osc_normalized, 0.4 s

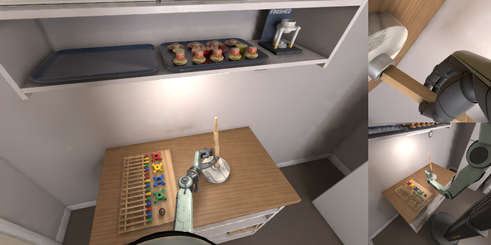R 628 -300 154, 18 -98 2, 98 17 -13, 20, tips 20 36 148, 30 75 149, 7 75 149, -13 52 67. Base. Head -11 43. Camera 112 -16 948, 72 -14 -68, -19 -98 0

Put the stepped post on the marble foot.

[-0.028, -0.041, -0.029, 0.088, -0.078, -0.001, 0.91, 0.000, 0.000, 0.000, 0.000, 0.000, 0.000, 0.000, 0.000, 0.000, 0.000, 0.000, 0.000, 0.000, 0.000, 0.000, 0.000, 0.000]
